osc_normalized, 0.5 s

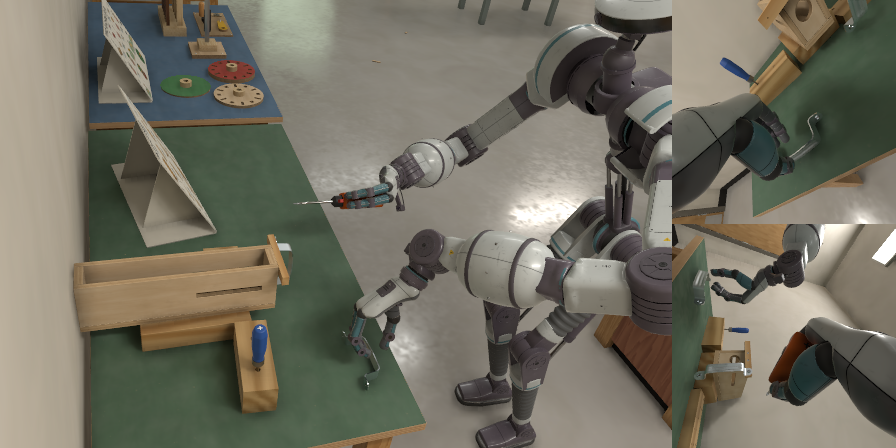R 704 -30 999, 98 16 -14, -7 85 52, 36, tips 26 30 154, 30 87 155, 5 85 154. L 716 325 858, -3 26 -97, -99 -12 0, 28, tips 21 -34 153, 29 -83 155, 6 -83 155. Base. Camera 1146 1197 1888, -26 -76 -60, -97 23 13

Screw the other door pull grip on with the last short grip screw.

[0.000, 0.000, 0.000, 0.000, 0.000, 0.000, 0.66, 0.000, 0.000, 0.000, 0.000, 0.000, 0.000, 0.000, 0.000, 0.000, 0.002, 0.007, -0.188, 0.000, 0.000, 0.000, 0.52, 0.000, 0.000, 0.000, 0.000, 0.000, 0.000, 0.000, 0.000, 0.000, 0.000, 0.000, 0.000]
